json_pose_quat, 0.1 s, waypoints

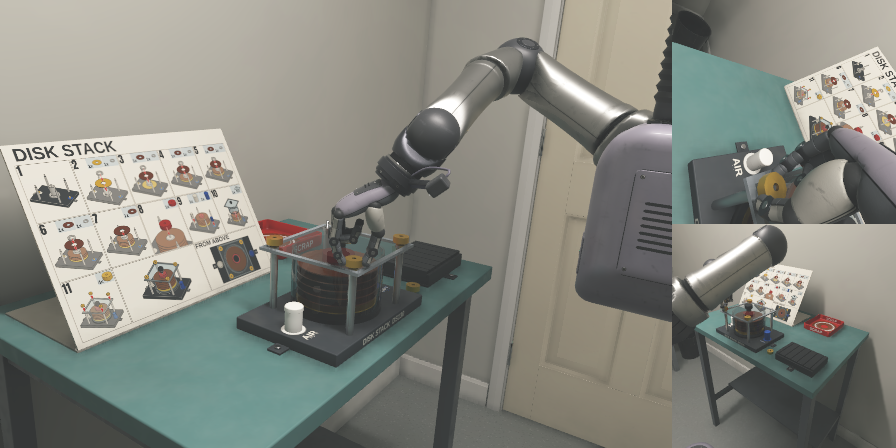R 402 107 137, 0 0 -100, 84 55 0, 10, tips 13 23 104, 14 55 105, 5 37 60, -9 34 53. Base. Camera 33 727 388, 52 -81 -27, -83 -55 5
{"arm": {"position": [0.402, 0.107, 0.137], "rotation": [0.002, -0.475, -0.880, -0.001], "gripper": 0.010, "thumb": [0.013, 0.023, 0.104], "index": [0.014, 0.055, 0.105], "middle": [0.005, 0.037, 0.060], "ring": [-0.009, 0.034, 0.053]}, "base": [0.000, 0.000, 0.000]}

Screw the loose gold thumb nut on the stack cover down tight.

{"arm": {"position": [0.402, 0.106, 0.137], "rotation": [0.002, -0.498, -0.867, -0.001], "gripper": 0.000, "thumb": [0.015, 0.044, 0.097], "index": [0.017, 0.034, 0.097], "middle": [0.005, 0.037, 0.058], "ring": [-0.008, 0.034, 0.052]}}
